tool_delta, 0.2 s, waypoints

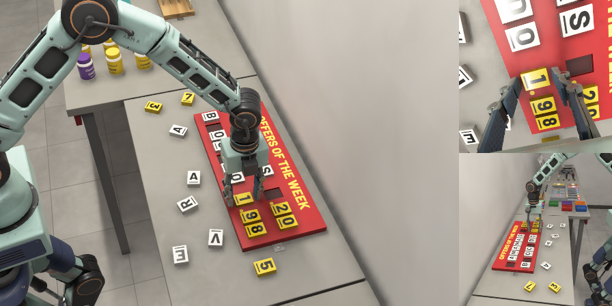R 36 966 755, 1 100 0, 96 -1 29, 56. Base. Camera 1007, 0 73 68, 100 0 0

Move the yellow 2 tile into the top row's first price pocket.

R500500493500500500500 B500500500
